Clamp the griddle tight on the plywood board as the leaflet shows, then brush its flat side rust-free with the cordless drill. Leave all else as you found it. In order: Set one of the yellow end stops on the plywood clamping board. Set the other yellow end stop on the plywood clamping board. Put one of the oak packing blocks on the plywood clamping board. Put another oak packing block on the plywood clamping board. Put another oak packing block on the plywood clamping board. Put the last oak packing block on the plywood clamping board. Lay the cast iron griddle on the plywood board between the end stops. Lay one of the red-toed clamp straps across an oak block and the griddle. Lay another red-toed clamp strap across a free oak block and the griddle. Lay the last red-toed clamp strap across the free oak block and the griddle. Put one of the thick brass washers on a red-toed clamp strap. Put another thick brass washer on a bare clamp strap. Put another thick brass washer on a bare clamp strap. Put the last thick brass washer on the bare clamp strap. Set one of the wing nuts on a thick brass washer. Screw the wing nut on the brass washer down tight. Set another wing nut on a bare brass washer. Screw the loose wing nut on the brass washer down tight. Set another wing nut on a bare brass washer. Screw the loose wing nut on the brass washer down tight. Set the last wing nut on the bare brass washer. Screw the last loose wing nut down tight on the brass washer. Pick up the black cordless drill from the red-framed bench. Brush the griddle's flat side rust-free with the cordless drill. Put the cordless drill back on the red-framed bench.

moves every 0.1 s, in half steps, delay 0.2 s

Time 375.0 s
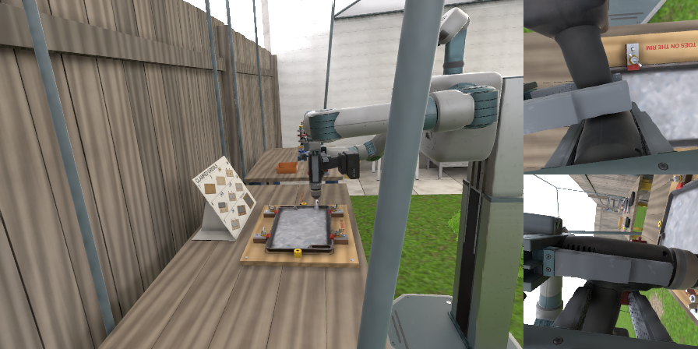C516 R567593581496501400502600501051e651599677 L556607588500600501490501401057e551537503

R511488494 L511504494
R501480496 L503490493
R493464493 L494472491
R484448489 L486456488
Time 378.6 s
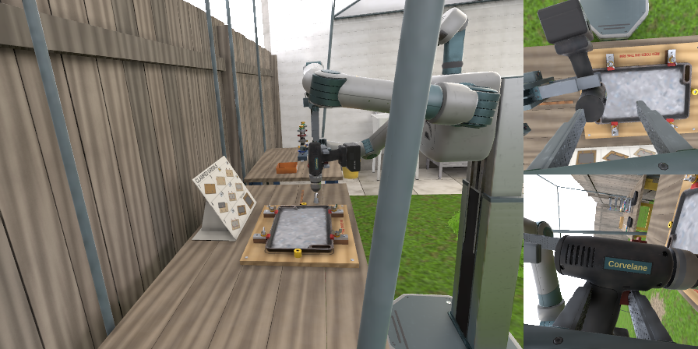C516 R564583578496502400501600502051e644595678 L552559572500600500490500400082e551506487

R479510563548502495500 L502500355
R478524567550502495500 L502500355498500498500
R478530569550502497500 L502500353
R478530569550502497500 L501498351
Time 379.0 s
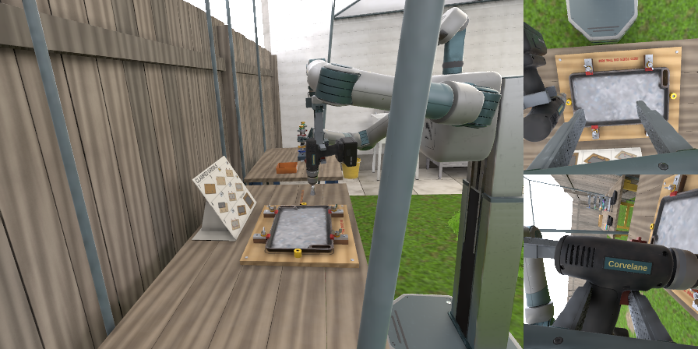C516 R562580584496522403503598522051e640583685 L552559549499600501490501400082e553505464

R476530569550504497500 L501498351
R476530571552504495500 L501498351
R473532574552504495500 L502500353e562516373
R469534577552504495500 L502500353e568518380
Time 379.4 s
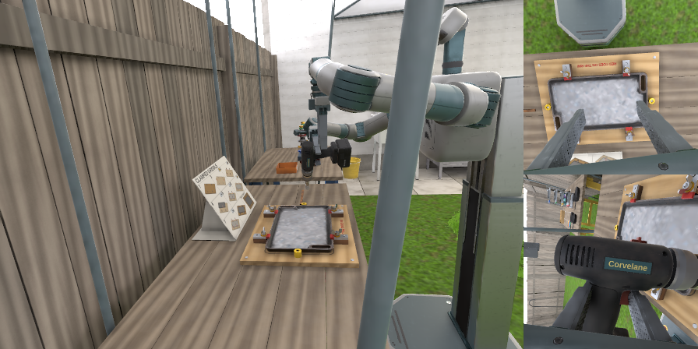C516 R558587595495548412504588548051e637572689 L551559526500600500490500400082e558508443

R466534579552502495500 L502498353e574520383
R462536582552504495500 L502498353e579522388
R455538588552504495500 L502498353
R447542591552504493500 L500500358
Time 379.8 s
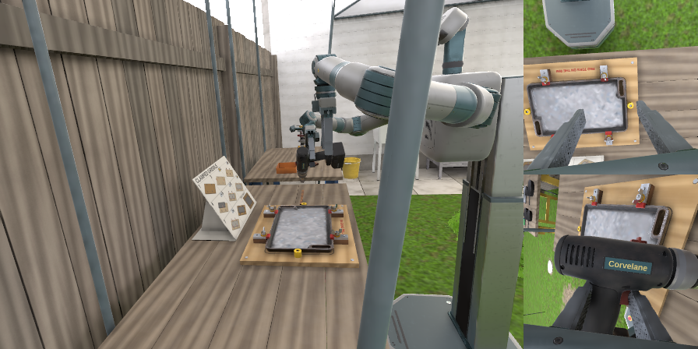C516 R553594607495570429507571570051e632564691 L551559503500600500490500400082e569511422

R438544595550504493500 L502500367
R430548596550506493500 L502500388
R422550596546506494500 L503498426
R420550594543508492500
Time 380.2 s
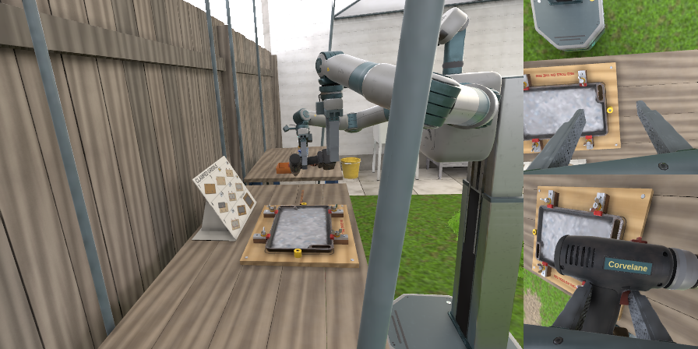C516 R543603623496589454510547588051e622559687 L550559479500600500490500400082e586516403

R418550594541508492500
R415548593539508493500
R415548593539506493500
R419544588539506493500
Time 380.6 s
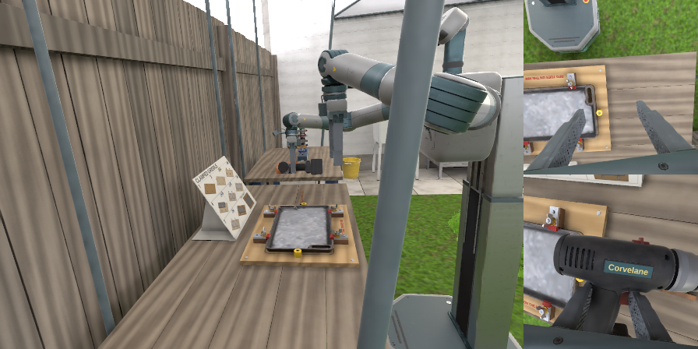C516 R530613638498597475515525596051e611556680 L550559472500600500490500400082e589516400

R427538580535506494500
R443526565530506495500
R465510541520504496500
hold
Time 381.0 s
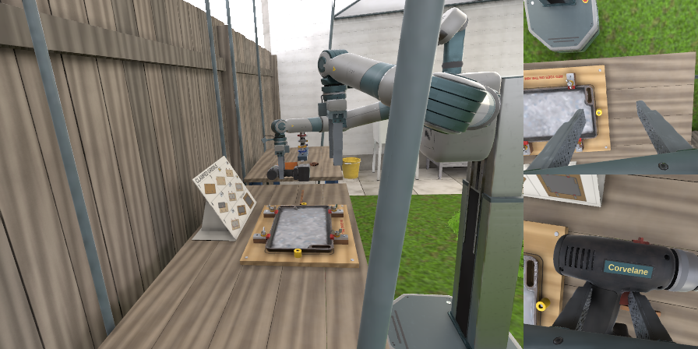C516 R518622650500600491518509598051e603555672 L550559472500600500490500400082e589516400

hold
hold
hold
R504486499504500497500
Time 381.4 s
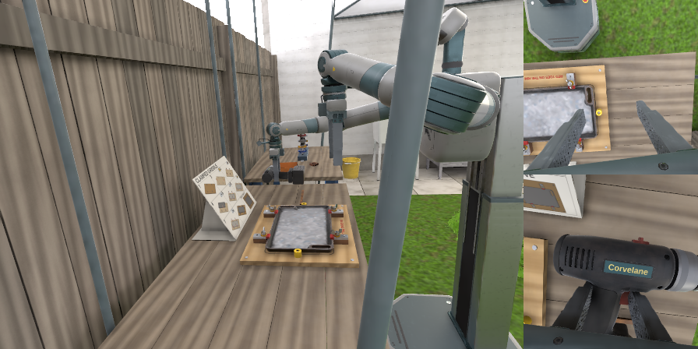C516 R513625655500600499520501598051e598554668 L550559472500600500490500400082e589516400

hold
hold
R506486499504498497500
hold
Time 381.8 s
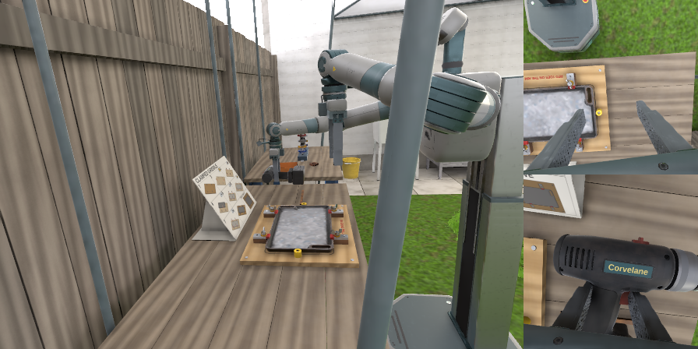C516 R513625655500600499520500598051e598554668 L550559472500600500490500400082e589516400

L505498495
hold
hold
L504498497
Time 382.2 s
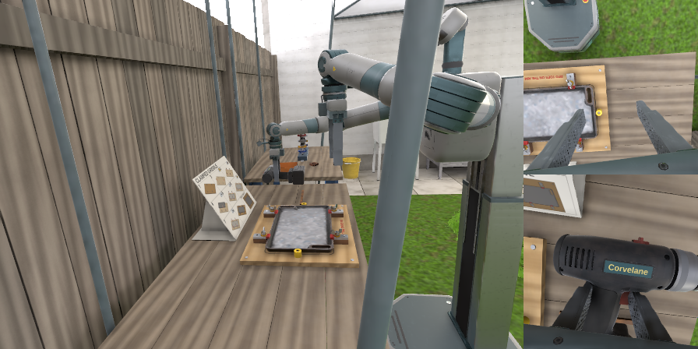C516 R513625655500600500519500598051e598554668 L550559472500600500490500400082e589516400

L504498497
hold
hold
hold
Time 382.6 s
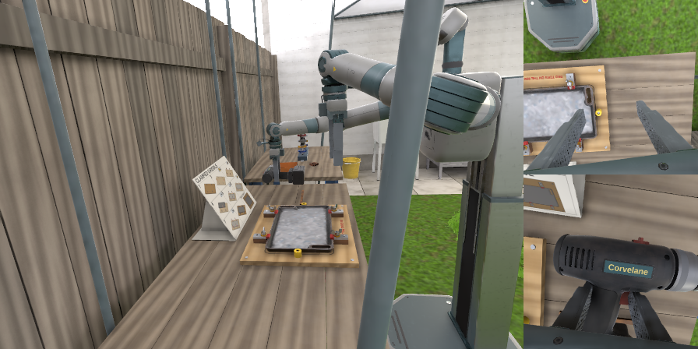C516 R513625655500600500519500598051e598554668 L550559472500600500490500400082e589517400

hold
hold
B505500500
B515499500
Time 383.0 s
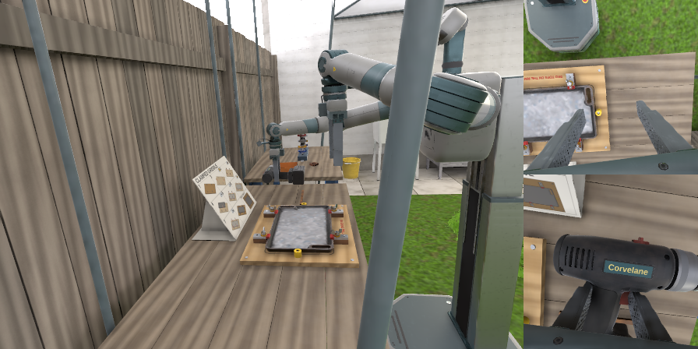C516 R513625655500600500519500598051e598554668 L550559471500600500490500400082e589517400

B527497500
B536496500
B543496500
B546496500
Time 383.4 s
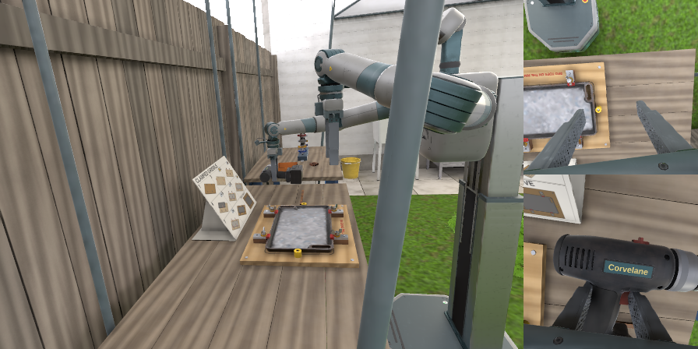C516 R506624657500600500519500598051e588554670 L543559473500600500490500400082e579517403

B545496501
B540497501
B532498500
B523498500
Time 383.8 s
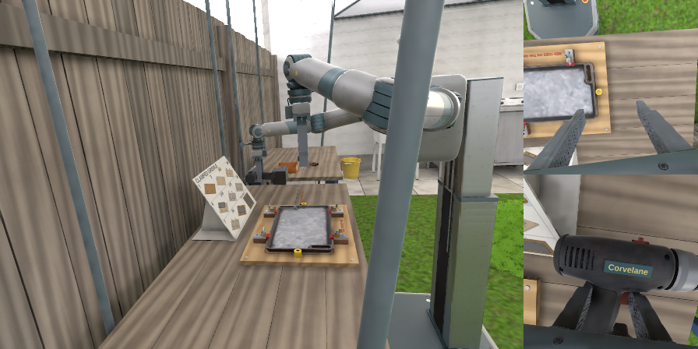C516 R488625662500600500519500598051e574554674 L525560479501600500490500400082e565517407

B512499500
hold
hold
R506482499
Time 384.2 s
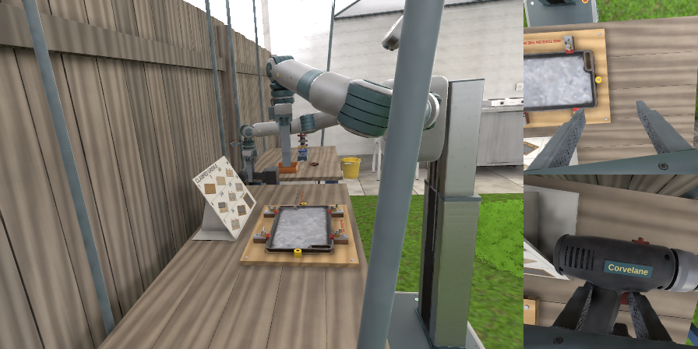C516 R478625664500600500519500598051e564554678 L515559481500600500491500400082e555516409

hold
hold
hold
hold
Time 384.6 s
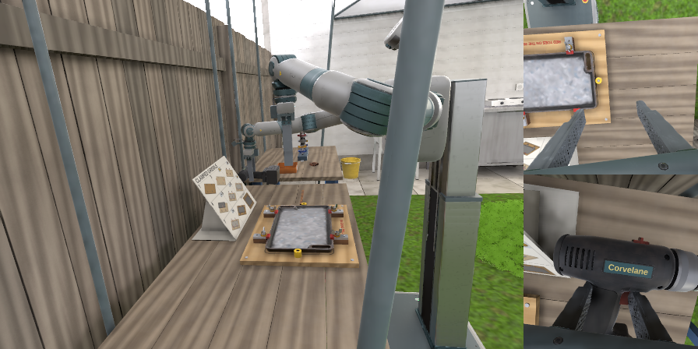C516 R479624664500600500519500598051e564554677 L517559481500600500490500400082e555517409

hold
hold
hold
hold
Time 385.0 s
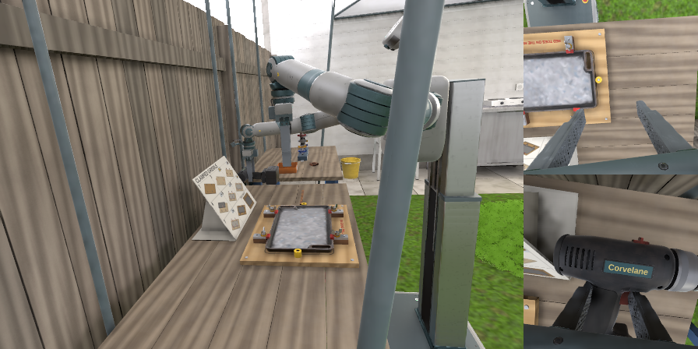C516 R478625664500600500519500598051e563554677 L516559481500600500490500400082e555517409

hold
hold
R506506501
R507526503
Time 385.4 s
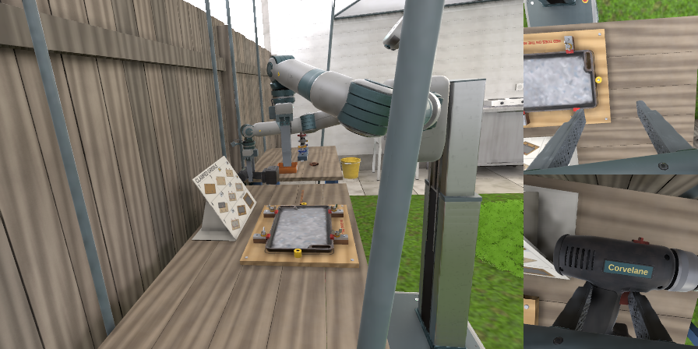C516 R478625665500600500519500598051e563554677 L516559481500600500490500400082e555517409

R507548505
R505556503
R505554503
R506546501
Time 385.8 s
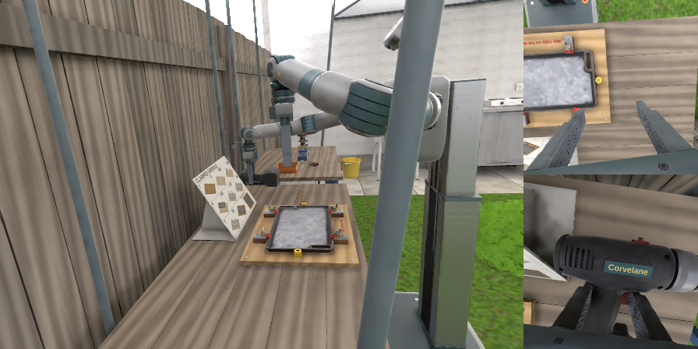C516 R478630665500600500519500598051e564556676 L516559481500600500490500400082e555517409

R506528501
R506508499
hold
hold
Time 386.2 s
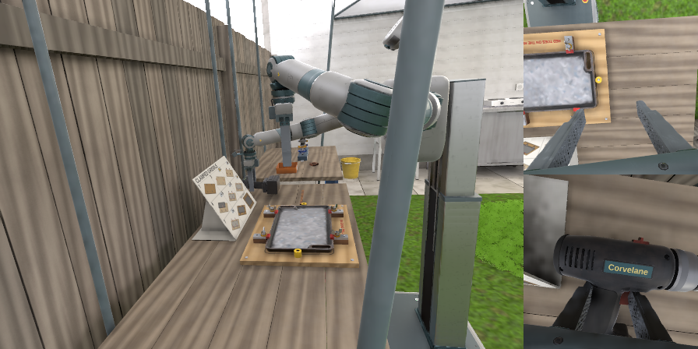C516 R479640665500600500519500598051e564561674 L516559481500600500490500400082e555517409

hold
hold
hold
hold
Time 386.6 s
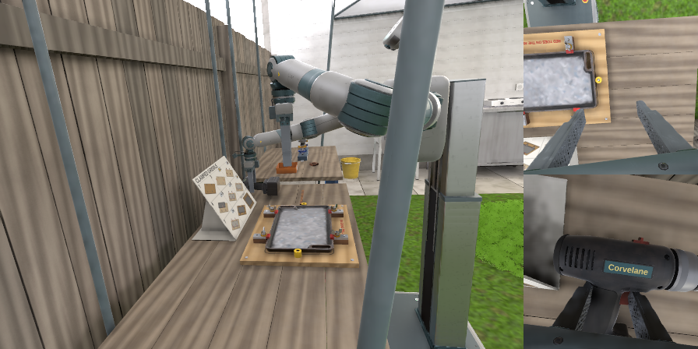C516 R479641665500600500519500598051e563561674 L516559481500600500490500400082e555517409

R504490499
R504494499
R504498499
R504500499
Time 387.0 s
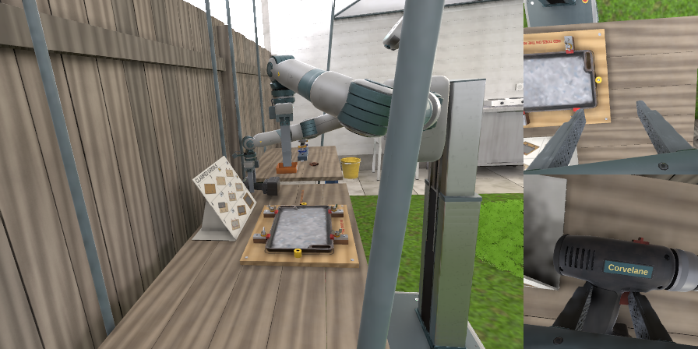C516 R478641665500600500519500598051e563561674 L516559481500600500490500400082e555517409

R504500499
R506500499
R506500499
R504498499
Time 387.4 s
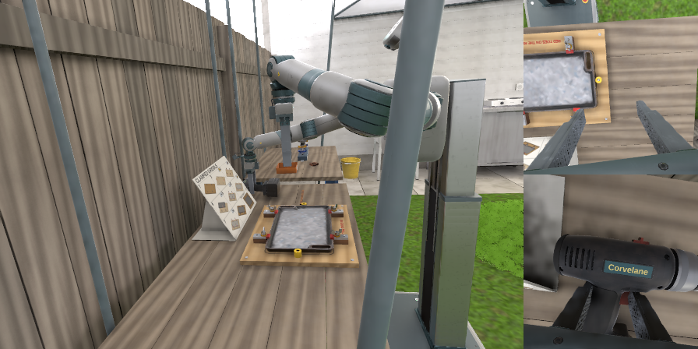C516 R478643665500600500519500598051e563562673 L516559481500600500490500400082e555517409

R504498499
R504498499
R506500499
R506500499
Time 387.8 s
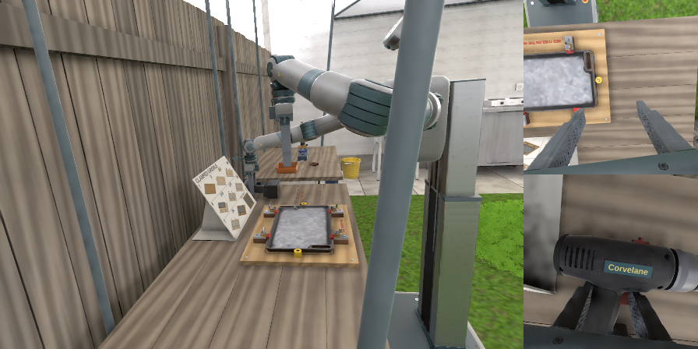C516 R478645665500600500519500598051e563563673 L516559481500600500490500400082e555517409

R504500499
R504502499
R504504499
R504506499
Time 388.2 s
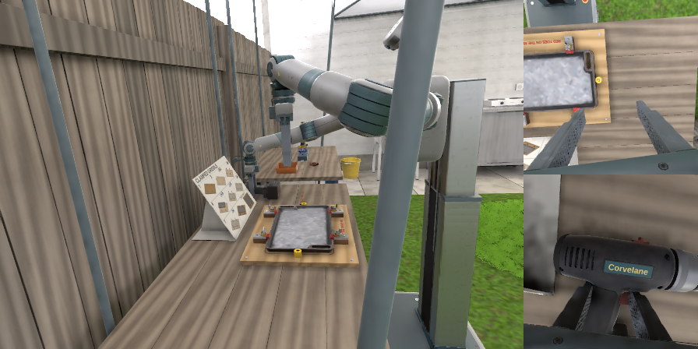C516 R479647665501600500519500598051e562564671 L516559481500600500490500400082e555516409

R504504499
hold
hold
hold
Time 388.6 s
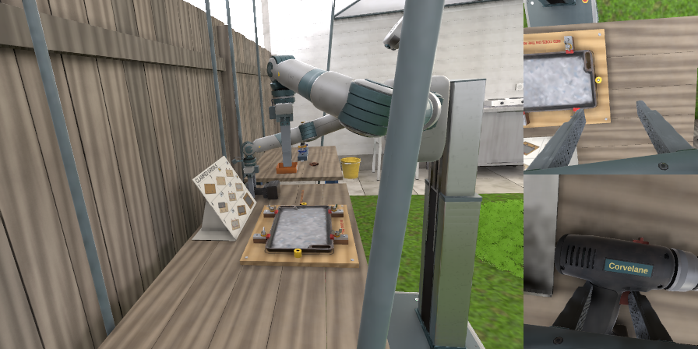C516 R479648665503600500519500598051e561564669 L516559481500600500490500400082e555517409

hold
hold
R504486499502500498500
hold
